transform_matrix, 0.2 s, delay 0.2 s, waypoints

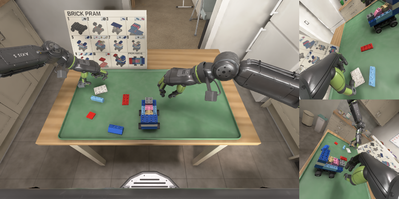R 425 -68 158, 6 21 -98, 30 93 22, 12, tips 15 33 125, 24 60 125, 6 61 125, -10 40 66, -21 39 59. L 559 256 76, 1 -2 -100, -40 92 -2, 35, tips 15 -12 110, 15 -81 112, 6 -43 74, -10 -40 66, -21 -39 59. Base. Head 0 55. Camera 96 0 594, 57 0 -82, 0 -100 0
right matrix: -0.952 0.301 0.062 0.425 0.307 0.929 0.207 -0.068 0.005 0.216 -0.976 0.158; gripper: 0.012; thumb: 0.015 0.033 0.125; index: 0.024 0.060 0.125; middle: 0.006 0.061 0.125; ring: -0.010 0.040 0.066; little: -0.021 0.039 0.059
left matrix: -0.917 -0.400 0.006 0.559 -0.400 0.916 -0.022 0.256 0.003 -0.022 -1.000 0.076; gripper: 0.035; thumb: 0.015 -0.012 0.110; index: 0.015 -0.081 0.112; middle: 0.006 -0.043 0.074; ring: -0.010 -0.040 0.066; little: -0.021 -0.039 0.059
base: 0.000 0.000 0.000
head: 0.000 0.961

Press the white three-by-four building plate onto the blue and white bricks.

right matrix: -1.000 0.021 0.009 0.432 0.023 0.849 0.529 -0.074 0.003 0.529 -0.849 0.102; thumb: 0.015 0.033 0.124; index: 0.024 0.060 0.126; middle: 0.006 0.059 0.125; ring: -0.010 0.041 0.066; little: -0.021 0.039 0.060
left matrix: -0.917 -0.399 0.007 0.560 -0.399 0.917 -0.016 0.256 0.000 -0.017 -1.000 0.065; thumb: 0.015 -0.013 0.111
head: 0.002 0.960
